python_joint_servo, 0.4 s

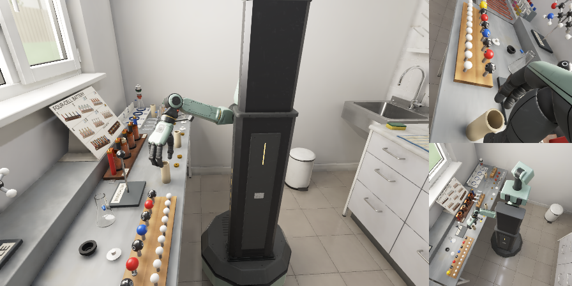R joints -107 7 106 24 -84 -40, -155 441 118, 0 0 -100, -87 50 0, 55, tips 19 19 149, 31 93 150, 8 93 149, -13 49 80. Torso joints 739. Base. Camera -1045 278 627, 90 -6 -44, -6 -100 1
arm.servo_j([-1.863, 0.116, 1.843, 0.427, -1.471, -0.693])
arm.gripper.move(0.055)
arm.move_thumb(0.019, 0.019, 0.149)
arm.move_index(0.031, 0.093, 0.150)
arm.move_middle(0.008, 0.093, 0.149)
arm.move_ring(-0.013, 0.049, 0.080)
torso.move(0.739)
base.move(0.000, 0.000, 0.000)

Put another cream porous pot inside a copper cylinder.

arm.servo_j([-1.863, 0.106, 1.819, 0.428, -1.437, -0.708])
arm.gripper.move(0.040)
arm.move_thumb(0.019, 0.028, 0.149)
arm.move_index(0.031, 0.085, 0.150)
arm.move_middle(0.008, 0.086, 0.149)
arm.move_ring(-0.013, 0.049, 0.079)
base.move(0.000, 0.000, 0.001)
